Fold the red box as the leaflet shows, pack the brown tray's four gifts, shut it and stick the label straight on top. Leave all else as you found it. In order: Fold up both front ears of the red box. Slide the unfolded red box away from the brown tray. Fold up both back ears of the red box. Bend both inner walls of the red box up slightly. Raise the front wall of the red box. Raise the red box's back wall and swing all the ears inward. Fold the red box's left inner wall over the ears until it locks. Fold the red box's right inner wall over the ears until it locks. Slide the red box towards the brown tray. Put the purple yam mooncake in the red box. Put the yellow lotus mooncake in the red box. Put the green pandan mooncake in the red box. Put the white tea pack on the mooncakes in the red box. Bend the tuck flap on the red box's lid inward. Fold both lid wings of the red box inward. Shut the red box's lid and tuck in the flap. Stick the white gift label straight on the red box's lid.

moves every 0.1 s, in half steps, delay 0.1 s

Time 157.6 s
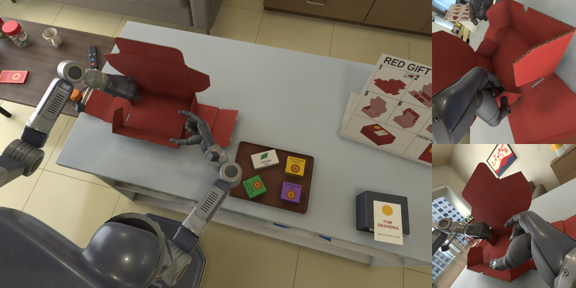C567 R461714356405513529527482595055t515499624i515595625m506543574r490540566l478539560e462716253 L413729395509594534403501524000t517464605i520449605m506455562r490457556l478458551e345701326

R512506552490500503500
R512504552489500502500
R514510548489502502500
R510520540485502505500
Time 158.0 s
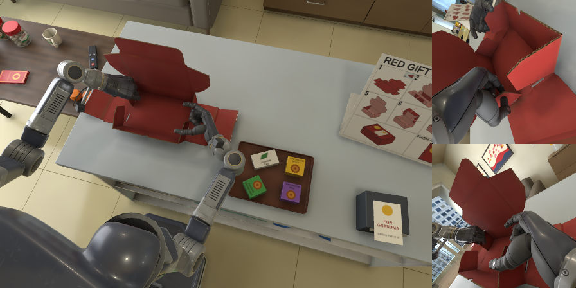C567 R464715365405514528527488596056t517498624i515595625m506543574r490540566l478539560e470715258 L413729395509594534403501524000t517464605i520449605m506455562r490457556l478458551e345701326

R505528532485500507500e532492518
R504528523487500506500t495502500
R502528516490502503500
R499526513496500500500t490502500
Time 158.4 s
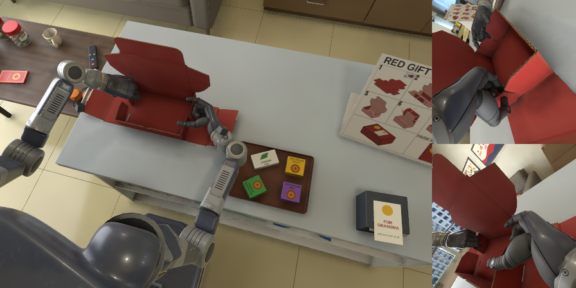C567 R466719372404512527527500596055t522498624i515595625m506543574r490540566l478539560e477714263 L413729395509594534403501524000t517464605i520449605m506455562r490457556l478458551e345701326

R498528510498500499500t488501500
R497526507t486500500
Rt485498499i497505499
Rt484497499i496507499
